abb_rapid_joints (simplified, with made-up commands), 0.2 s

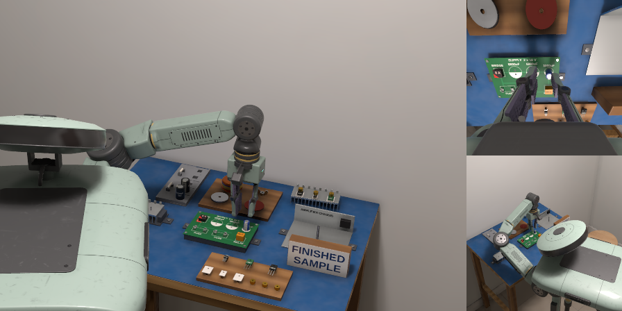R joints 10 111 74 88 69 106 100, 495 -434 78, 1 0 -100, -42 -91 0, 26. Torso joints 456. Base. Camera -1176 -224 1157, 87 -9 -48, -8 -100 4
MoveAbsJ [10.5,110.8,73.5,87.8,69.4,106.1,100.3], v10, fine, tool0;
g_MoveTo 26.1;
Set_torso [455.6];
Set_base [0.0,0.0,0.0];

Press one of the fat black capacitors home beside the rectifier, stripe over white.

MoveAbsJ [6.1,110.7,72.3,86.4,69.4,108.1,105.1], v300, fine, tool0;
g_MoveTo 36.4;
Set_base [-0.1,0.0,0.0];
